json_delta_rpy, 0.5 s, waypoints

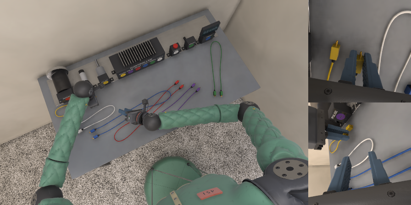R 609 89 99, 69 50 -52, -2 -71 -70, 31. L 746 215 40, -2 0 -100, -100 4 2, 12. Base. Camera 317 57 1141, 24 -13 -96, -45 -89 1

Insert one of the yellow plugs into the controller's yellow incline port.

{"right": {"position": {"x": 0.3, "y": -0.1, "z": 0.0}, "rotation": {"roll": 0.0, "pitch": -0.1, "yaw": 0.0}}, "left": {"position": {"x": -27.6, "y": -32.6, "z": 15.3}, "rotation": {"roll": 0.9, "pitch": 14.6, "yaw": 30.6}, "grip": 0.00}, "base": {"forward": 0.0, "left": 0.1, "turn_left": 0.0}}
